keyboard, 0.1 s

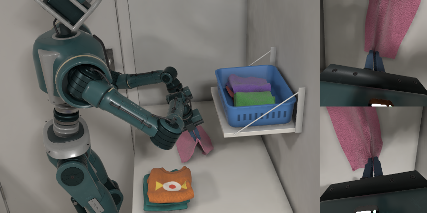R 74 996 1544, 33 93 16, 93 -35 11, 5. L 47 997 1735, 34 94 -8, -94 33 -11, 5. Base. Camera 1845, -4 48 88, 100 8 0

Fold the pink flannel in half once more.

R> d6 r12 s2 l2 x1 L> d6 r12 s1 l2 x5
